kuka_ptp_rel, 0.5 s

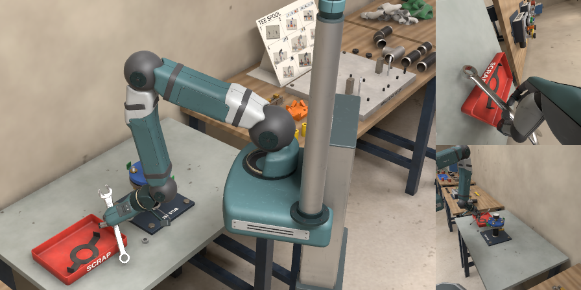R joints 0 63 128 -64 -56, 514 -20 95, 43 -50 -75, 75 66 -1, 6, tips 18 31 106, 18 60 109, 7 45 62. Torso joints 816. Base. Camera -112 1333 1333, 19 -81 -55, -97 -23 0

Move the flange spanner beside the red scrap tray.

PTP_REL {A1 -0.04, A2 5.83, A3 -3.97, A4 -2.46, A5 -0.61}
GRIP(0.0)
